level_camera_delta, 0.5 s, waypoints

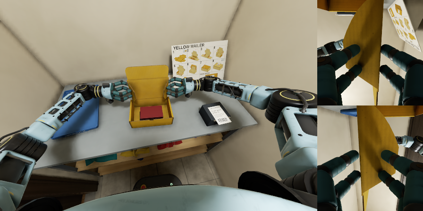R 55 402 436, -99 10 -2, 2 0 -100, 32, tips 19 -24 131, 19 24 131, -19 21 130, -19 -24 131. L -158 402 414, 98 10 16, -16 0 99, 29, tips 19 23 131, 19 -23 131, -19 -21 131, -19 24 131. Base. Head -6 52. Camera 1393, 0 79 61, 100 0 0

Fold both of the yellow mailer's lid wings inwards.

R467501504500500500485t500505500i500491500m500501501r500504500 L532500511500500500486t500495499i500512498m500505499r500491499 B500500500
